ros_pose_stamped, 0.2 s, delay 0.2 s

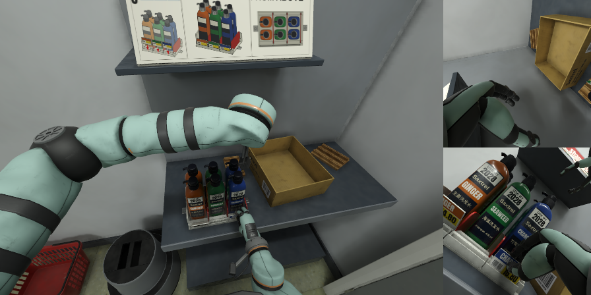R 382 -139 862, 70 7 -71, 71 -9 70, 1, tips 13 33 103, 19 47 106, 4 46 106. L 487 -163 1170, 76 22 -61, -29 96 -2, 63, tips 13 -2 105, 17 -78 105, 3 -77 105. Base. Head -11 38. Camera 112 -18 1439, 73 -15 -67, -19 -98 1
right_pose: {position: {x: 0.3816, y: -0.1391, z: 0.8616}, orientation: {x: 0.671, y: 0.635, z: 0.304, w: 0.233}}
right_gripper: {position: 0.0013}
right_thumb: {thumb_x: 0.0127, thumb_y: 0.0325, thumb_z: 0.1033}
right_index: {index_x: 0.0186, index_y: 0.0470, index_z: 0.1062}
right_middle: {middle_x: 0.0038, middle_y: 0.0458, middle_z: 0.1063}
left_pose: {position: {x: 0.4871, y: -0.1630, z: 1.1701}, orientation: {x: -0.136, y: 0.886, z: 0.057, w: 0.439}}
left_gripper: {position: 0.0632}
left_thumb: {thumb_x: 0.0129, thumb_y: -0.0015, thumb_z: 0.1046}
left_index: {index_x: 0.0174, index_y: -0.0776, index_z: 0.1053}
left_middle: {middle_x: 0.0030, middle_y: -0.0771, middle_z: 0.1055}
base: {forward: 0.0000, left: 0.0000, turn_left: 0.000}
head: {pan: -0.196, tilt: 0.660}

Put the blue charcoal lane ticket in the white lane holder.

right_pose: {position: {x: 0.3818, y: -0.1397, z: 0.8617}, orientation: {x: 0.671, y: 0.634, z: 0.304, w: 0.235}}
right_gripper: {position: 0.0114}
right_thumb: {thumb_x: 0.0127, thumb_y: 0.0267, thumb_z: 0.1042}
right_index: {index_x: 0.0186, index_y: 0.0517, index_z: 0.1061}
right_middle: {middle_x: 0.0038, middle_y: 0.0505, middle_z: 0.1063}
left_pose: {position: {x: 0.4870, y: -0.1630, z: 1.1703}, orientation: {x: -0.136, y: 0.886, z: 0.057, w: 0.439}}
left_gripper: {position: 0.0634}
left_thumb: {thumb_x: 0.0130, thumb_y: -0.0019, thumb_z: 0.1046}
left_index: {index_x: 0.0173, index_y: -0.0777, index_z: 0.1053}
left_middle: {middle_x: 0.0030, middle_y: -0.0780, middle_z: 0.1055}
base: {forward: 0.0000, left: 0.0001, turn_left: 0.000}
